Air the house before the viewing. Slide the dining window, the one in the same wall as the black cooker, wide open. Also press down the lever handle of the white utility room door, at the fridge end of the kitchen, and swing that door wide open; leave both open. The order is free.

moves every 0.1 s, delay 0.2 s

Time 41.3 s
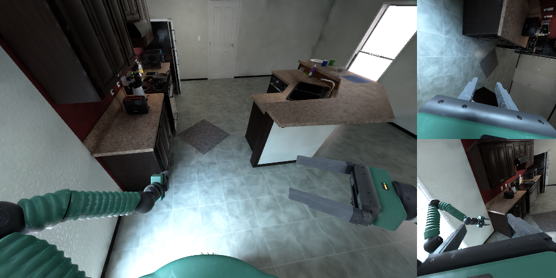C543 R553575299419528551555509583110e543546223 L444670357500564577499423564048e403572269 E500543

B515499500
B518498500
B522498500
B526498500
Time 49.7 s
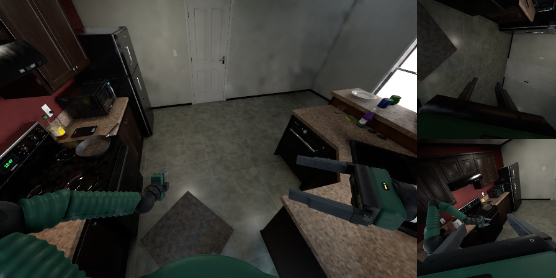C543 R553575299419528551555509583110e543546226 L444671357500564577499423564048e403572272 E500543

B572510490
B573511490
B573511490
B574511490
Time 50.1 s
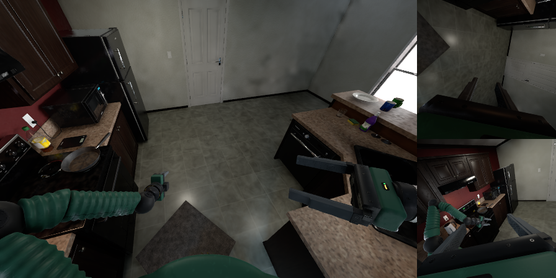C543 R553575299419528551555509583110e543546226 L444670357500564577499423564048e403572273 E500543

B574511490
B574511490
B573510490
B572510490
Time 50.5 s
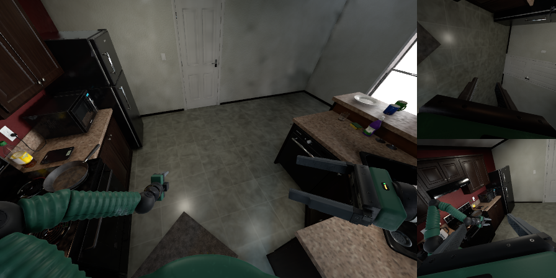C543 R553575299419528551555509583110e543546226 L444671356500564577499423564048e403572272 E500543

B571510490
B571510490
B570510491
B568510491
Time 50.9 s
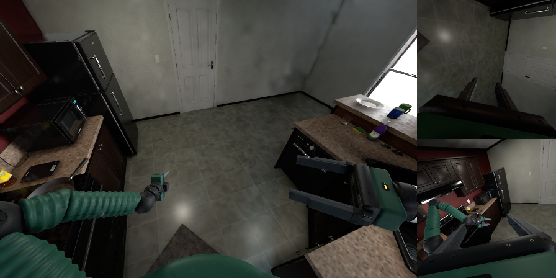C543 R553575298419528551555509583110e543546225 L444671356500564577499423564048e403572272 E500543

B566510491
B564510491
B562509492
B559508492
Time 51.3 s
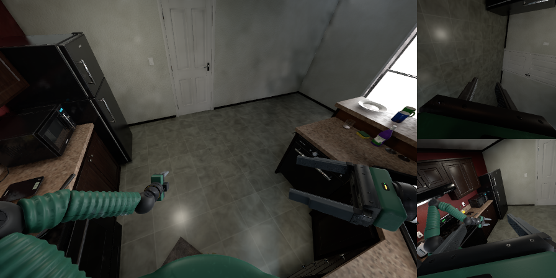C543 R553575298419528551555509583110e543546225 L444671356500564577499423564048e403571271 E500543

B557508492
B554508492
B552508493
B549507494
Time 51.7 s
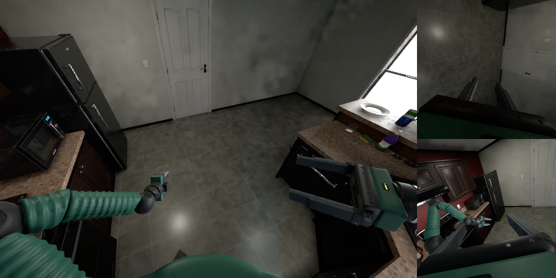C543 R553575298419528551555509583110e543546224 L444671356500564577499423564048e403571271 E500543

B545507494
B541506494
B538506494
B535505495
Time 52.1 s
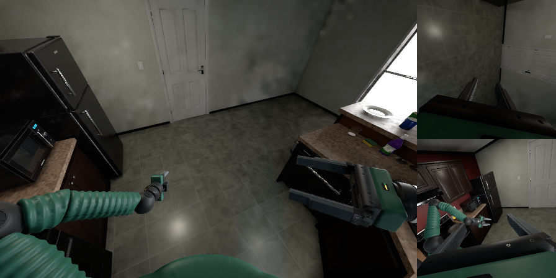C543 R553575298419528551555509583110e544546221 L444671356500564577499423564048e403571267 E500543

B531505496
B527504497
B524504497
B520503497
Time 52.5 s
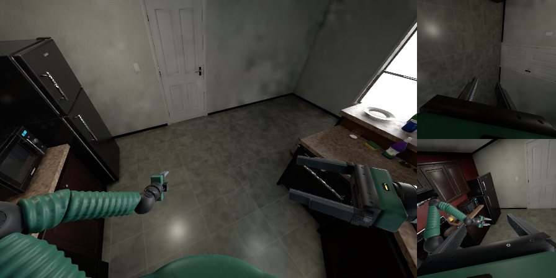C543 R553575298419528551555509583110e543546222 L444671356500564577499423564048e403571269 E500543

B515502498
B511501498
B508501499
hold
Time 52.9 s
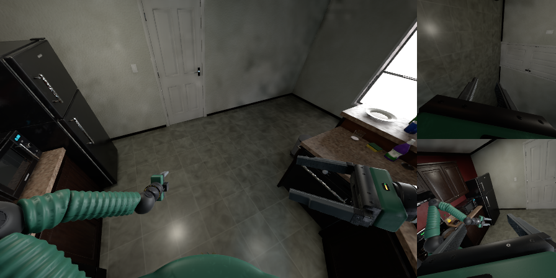C543 R553575298419528551555509583110e544546221 L444671356500564577499423564048e403571267 E500543

B502500500
B504499500
B509498500
B513497500
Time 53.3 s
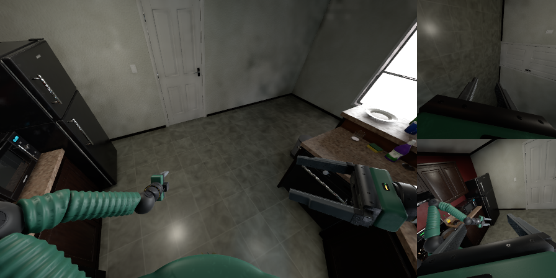C543 R553575298419528551555509583110e544546222 L444670356500564577499423564048e403572268 E500543

B517497500
B520496500
B524495500
B529494500
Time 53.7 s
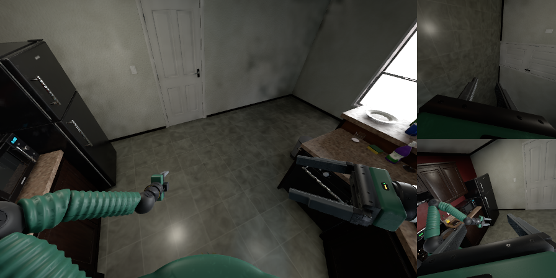C543 R553575299419528551555509583110e544546224 L444670357500564577499423564048e403572270 E500543

B533493500
B535492500
B538492500
B542491500
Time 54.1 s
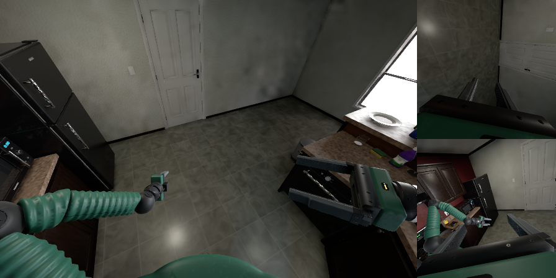C543 R553575299419528551555509583110e544546225 L445670357500564577499423564048e404572271 E500543

B546490500
B549490500
B552490500
B554489500
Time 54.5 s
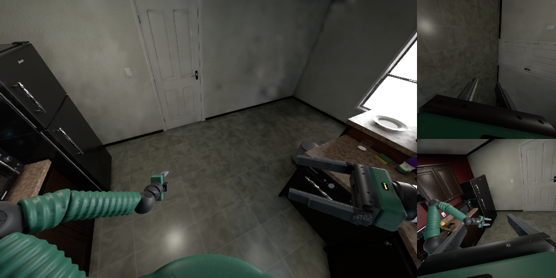C543 R553575299419528551555509583110e544546223 L444670357500564577499423564048e403572269 E500543

B557488501
B559487501
B561487500
B563487500
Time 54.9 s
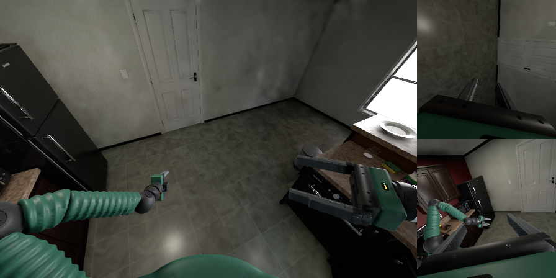C543 R553575299419528551555509583110e545546226 L444670357500564577499423564048e404572272 E500543

B566486500
B568486500
B569486500
B569485500
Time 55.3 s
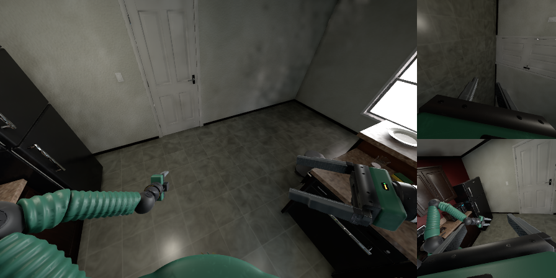C543 R553575299419528551555509583110e544546226 L444670357500564577499423564048e404572272 E500543

B571485500
B572485500
B572485500
B572484500
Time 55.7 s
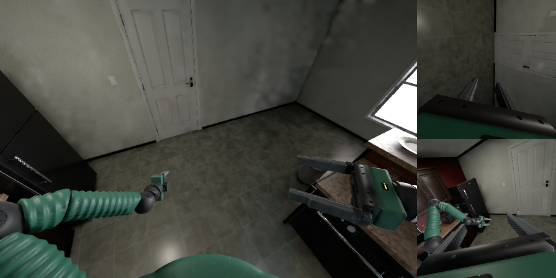C543 R553575299419528551555509583110e544546226 L444670357500564577499423564048e404572272 E500543

B573484501
B573485501
B573485500
B572485500
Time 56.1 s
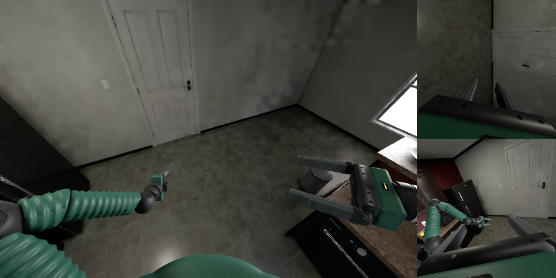C543 R553575299419528551555509583110e544546226 L444671357500564577499423564048e404572272 E500543

B572485500
B571485500
B569485500
B568486500
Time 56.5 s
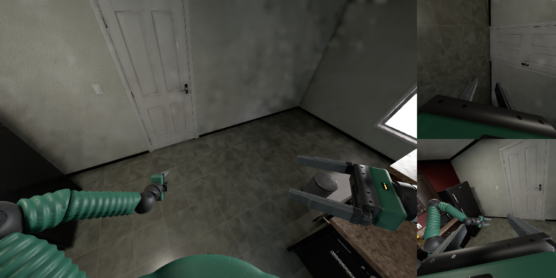C543 R553575299419528551555509583110e544546226 L444671356500564577499423564048e404572272 E500543

B567486500
B565486500
B562487500
B560488500
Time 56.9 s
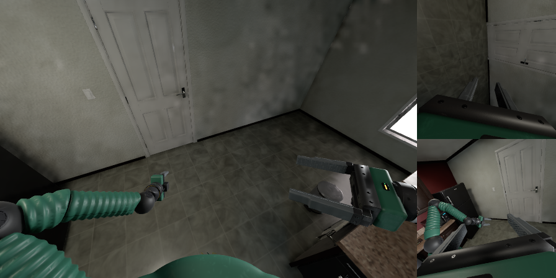C543 R553575298419528551555509583110e544546225 L444671356500564577499423564048e404572271 E500543

B559488501
B556488501
B553489500
B550489500
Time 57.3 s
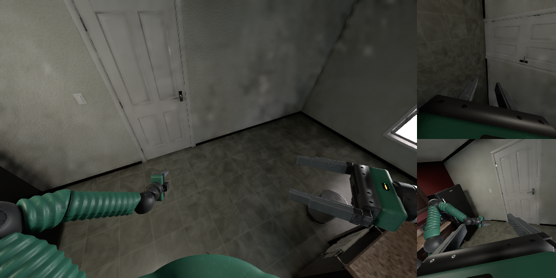C543 R553575298419528551555509583110e544546224 L444670356500564577499423564048e404571271 E500543

B548490500
B545491500
B541491500
B537492500
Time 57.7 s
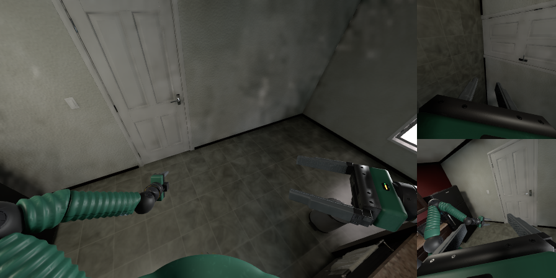C543 R553575298419528551555509583110e544546224 L444671356500564577499423564048e403571270 E500543

B534493500
B531494500
B527494500
B523495500
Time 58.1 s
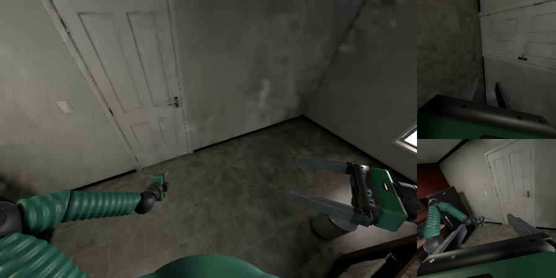C543 R553575298419528551555509583110e543546223 L444671356500564577499423564048e403571269 E500543

B519496500
B515497500
B512497500
B508498500
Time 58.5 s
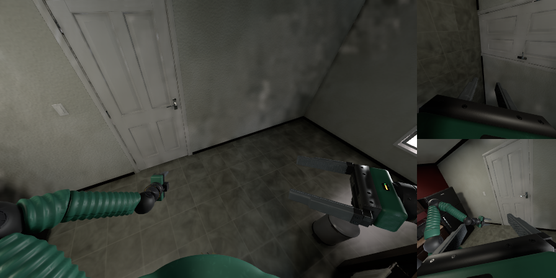C543 R553575298419528551555510583110e543546222 L444671356500564577499423564048e403571268 E500543

hold
hold
hold
hold
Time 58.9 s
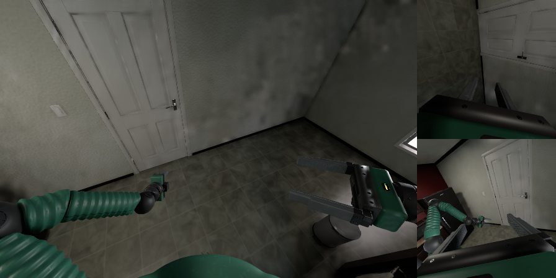C543 R553575298419528551555510583110e543546221 L444671356500564577499423564048e403571267 E500543

B503499501
B506497502
B510495503
B514494505
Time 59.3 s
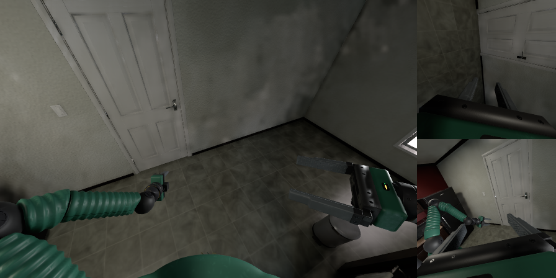C542 R553574299419528551555509583110e544546224 L444670357500564577499423564048e404572269 E500543

B518492506
B521490507
B525489508
B528488509
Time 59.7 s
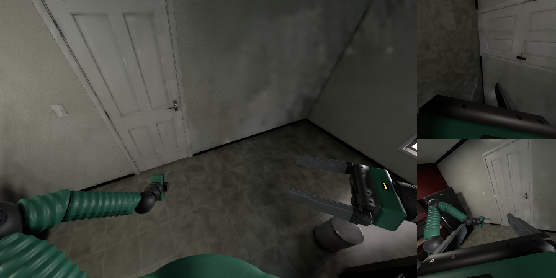C543 R553575299419528551555509583110e545546224 L445670357500564577499423564048e404572270 E500543

B532486510
B535484512
B538483513
B541482514
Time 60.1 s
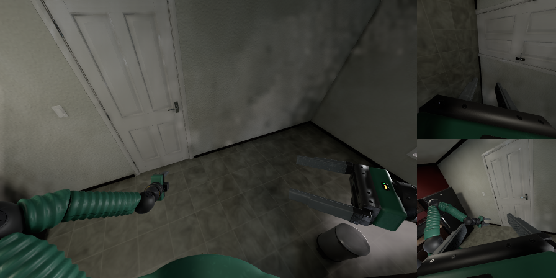C543 R553575299419528551555509583110e545546225 L445670357500564577499423564048e404572270 E500543

B545481515
B548479516
B550478516
B552477517
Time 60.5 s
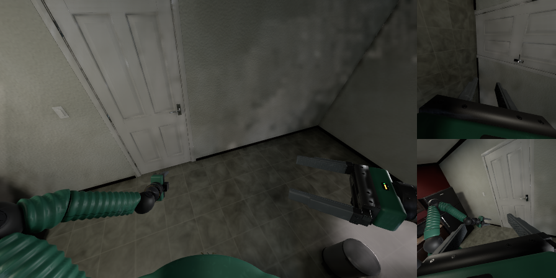C543 R553575299419528551555509583110e544546223 L444670357500564577499423564048e403572269 E500543

B555476518
B557475519
B559474520
B561474520
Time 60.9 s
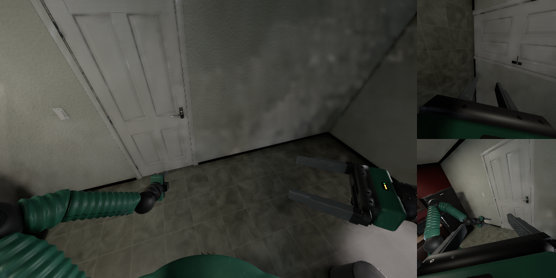C543 R553575299419528551555509583110e545546226 L444670357500564577499423564048e404572271 E500543

B563473520
B564472521
B565472522
B566471522
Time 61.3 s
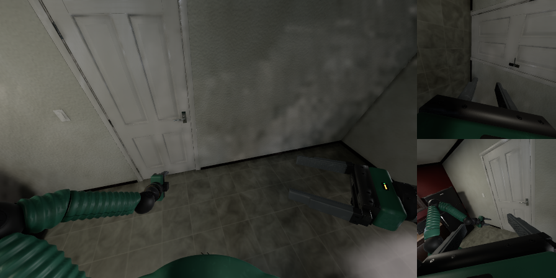C543 R553575299419528551555509583110e545546226 L444670357500564577499423564048e404572271 E500543

B568471522
B568471522
B568471523
B568470523
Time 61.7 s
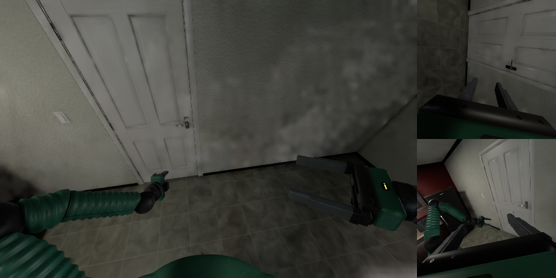C543 R553575299419528551555509583110e545546226 L444670357500564577499423564048e404572271 E500543

B569470522
B568471522
B567471522
B567471522
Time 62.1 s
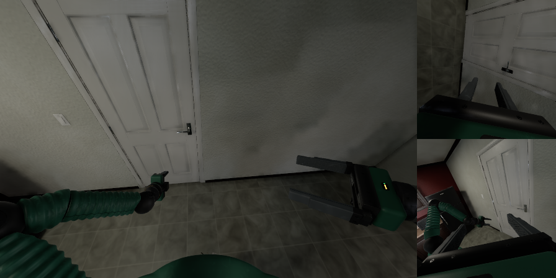C543 R553575299419528551555509583110e545546226 L444670357500564577499423564048e404572271 E500543

B566472522
B565472522
B564472521
B562473520
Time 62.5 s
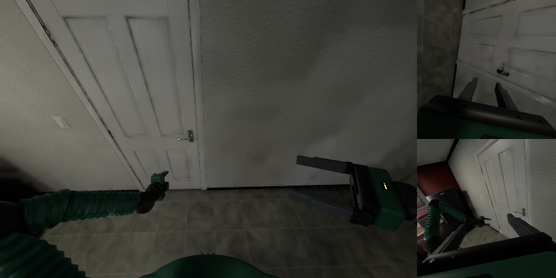C543 R553575299419528551555510583110e544546226 L444670356500564577499423564048e404572270 E500543

B560474520
B559475520
B557476519
B554476518
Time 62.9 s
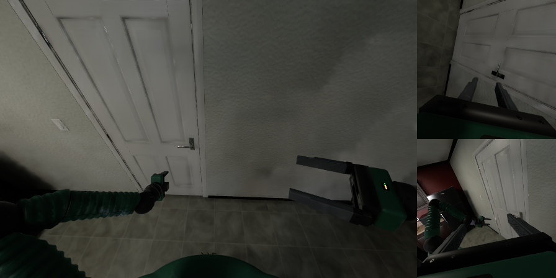C543 R553575298419528551555510583110e544546225 L444670356500564577499423564048e403572270 E500543

B551477517
B549479516
B546480515
B543481514
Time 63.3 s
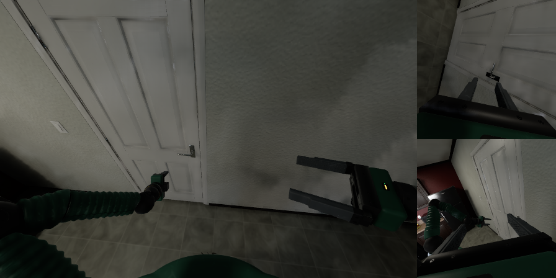C543 R553575298419528551555510583110e544546224 L444671356500564577499423564048e403571269 E500543

B540482513
B538483512
B534485512
B530487511
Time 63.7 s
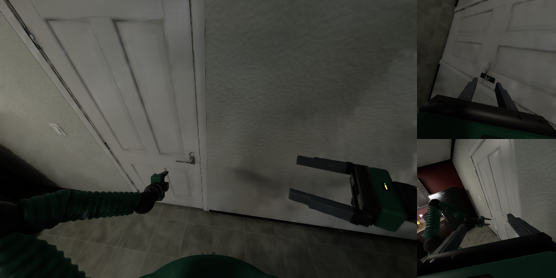C543 R553575298419528551555509583110e544546224 L444671356500564577499423564048e403571269 E500543

B527488509
B524489507
B520491506
B516493506
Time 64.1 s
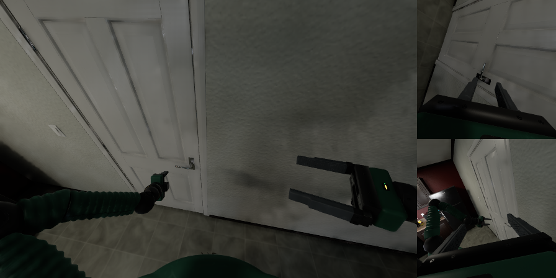C543 R553575298419528551555510583110e543546222 L444671356500564577499423564048e403571268 E500543

B512495504
B509496503
B505498502
hold
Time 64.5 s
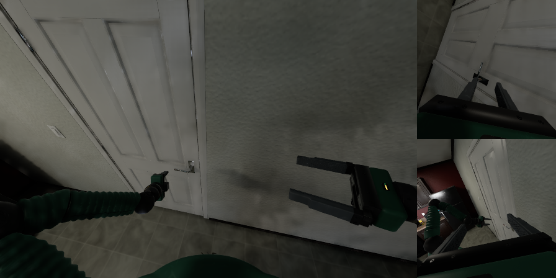C543 R553575298419528551555510583110e543546221 L444671356499564577499423564048e402571267 E500543

hold
L500506504500500501500
L502515512501500502500
L505526521501500503500
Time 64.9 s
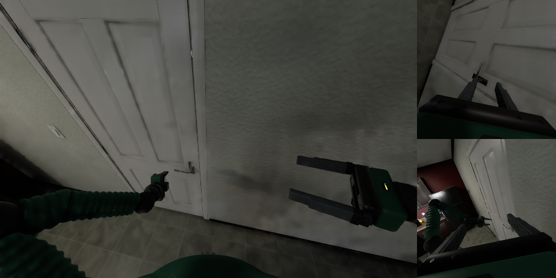C543 R553575298419528551555509583110e543546222 L444671357499564577499423564048e403573269 E500543

L507533527501500504500e511528542
L508536530501500505500e514532543
L508537530501499505500e512537539
L508538529501499505500e518536537
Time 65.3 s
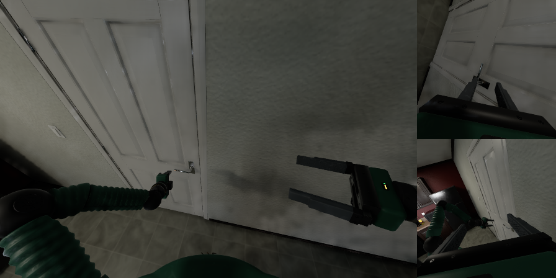C543 R553575299419528551555509583110e544546222 L447683366497563578503422563048e406585285 E500543

L508537528501500505500e526531535
L507535528501500505500e525532530
L507533527501500505500e520535524
L505528522501500504500e517531518
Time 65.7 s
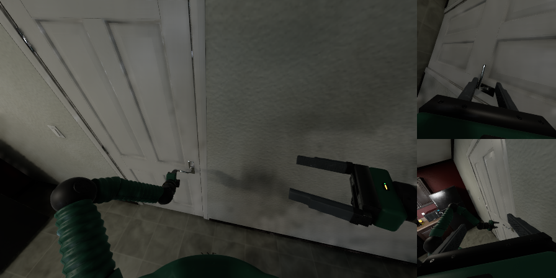C543 R553575298419528551555509583110e543546222 L449700379492561578509422562048e414600300 E500543

L503520516501499503500e513522512
L502509508e507512506
Le502505502
hold
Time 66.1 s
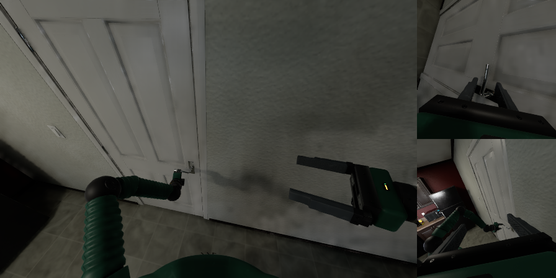C543 R553575298419528551555509583110e543546221 L451711388488560579512422561048e420609305 E500543

hold
hold
hold
hold
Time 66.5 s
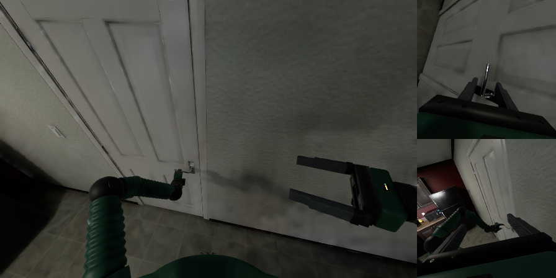C543 R553575298419528551555509583110e543546222 L451711388488560579512422561048e420610305 E500543

L499498500
L499498500
hold
hold
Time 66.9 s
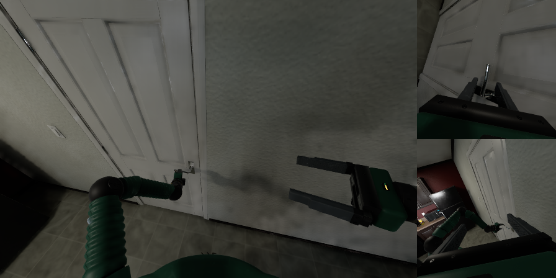C543 R553575298419528551555509583110e543546221 L451711389488560579512422561048e419610305 E500543

L499504506e508502504
L498511514e514506507
L497517522
L497519526499501500500
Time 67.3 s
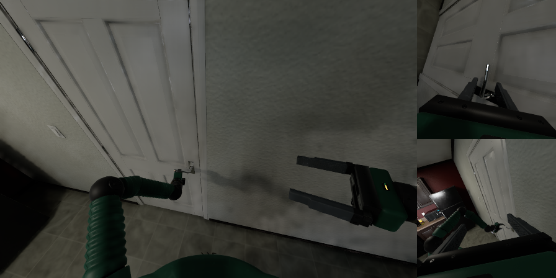C543 R553575298419528551555509583110e543546222 L451712391488560579512422561048e423611307 E500543

L497518524
L497514519
L498511514e516511506
L499508512
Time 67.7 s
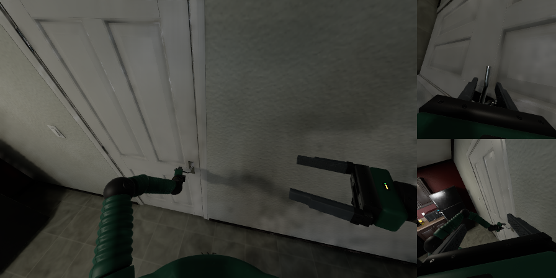C543 R553574298419528551555509583110e543546221 L450720401489561579513422562048e427619309 E500543

L500503507
L499500501
hold
hold
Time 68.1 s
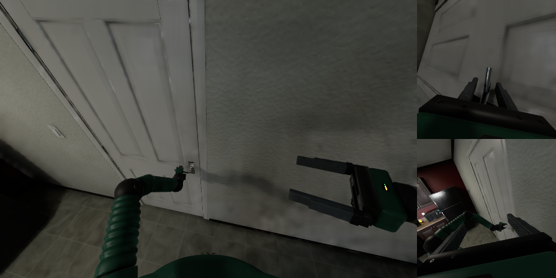C543 R553575298419528551555509583110e543546221 L449724406489561579513422562048e431621310 E500543

hold
hold
L500498499500500500460
L500498499500500500460
L500499499500500500460
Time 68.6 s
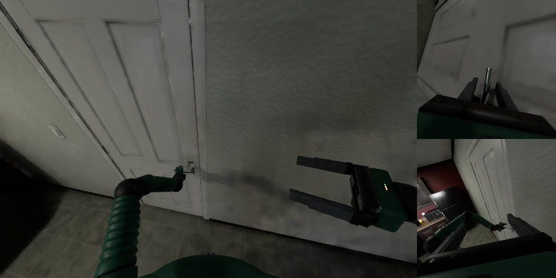C543 R553575298419528551555509583110e543546221 L449724406489561579513422562040e431621311 E500543

hold
hold
L500499499
hold
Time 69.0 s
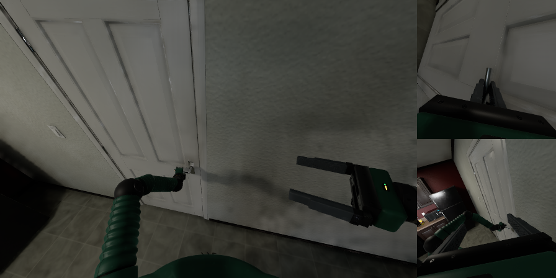C543 R553575298419528551555509583110e543546222 L449724406489561578511422562016e431621311 E500543

L501501500500501498500
L501504499499501494500
L502509499498502489500
L504512498497501484500
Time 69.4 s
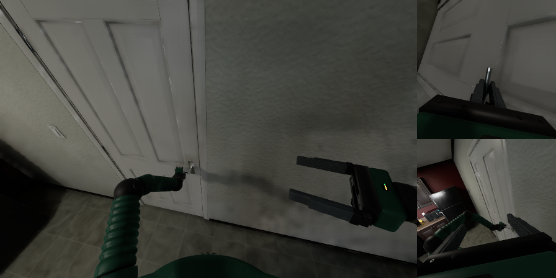C543 R553575298419528551555509583110e543546222 L449724406491562578508422563016e430622311 E500543

L505514498497501482500
L506514498496501481500
L507514497496501481500
L509513497496501481500
